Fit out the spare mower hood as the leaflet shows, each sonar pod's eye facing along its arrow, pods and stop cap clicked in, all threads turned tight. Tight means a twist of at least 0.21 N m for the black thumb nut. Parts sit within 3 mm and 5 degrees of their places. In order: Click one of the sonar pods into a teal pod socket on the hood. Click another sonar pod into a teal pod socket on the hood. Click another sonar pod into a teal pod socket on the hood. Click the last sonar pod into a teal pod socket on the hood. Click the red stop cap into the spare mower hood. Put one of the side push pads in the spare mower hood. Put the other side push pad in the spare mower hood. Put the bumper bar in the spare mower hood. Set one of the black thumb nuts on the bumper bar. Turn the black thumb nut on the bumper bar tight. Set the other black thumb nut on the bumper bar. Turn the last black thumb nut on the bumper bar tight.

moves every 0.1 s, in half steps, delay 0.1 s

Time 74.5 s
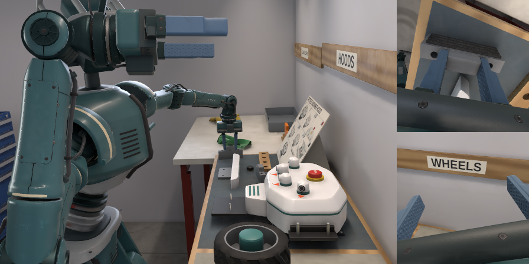C514 R508501382599507510511475404110e441570360 L529626666500600500600500503039e471555621

L500478500
L500468500
L502460500
L500458500
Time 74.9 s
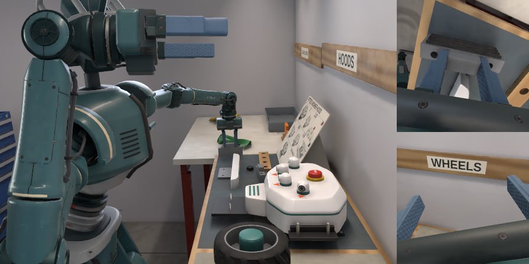C514 R508501382599507510511475404110e441570360 L529621666500600500600500503039e470554621

L500464500
L500474500
L500488500
hold
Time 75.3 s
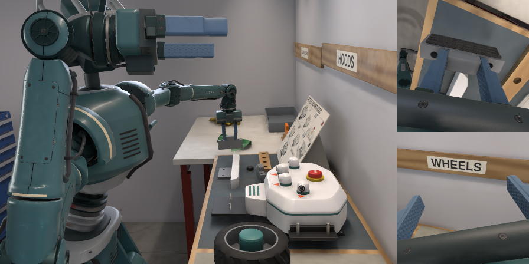C514 R508501382599507510511475404110e441570360 L529614666500600500600500503039e468552622

hold
L502496476500502500500
L505490449
L506484423500504500500
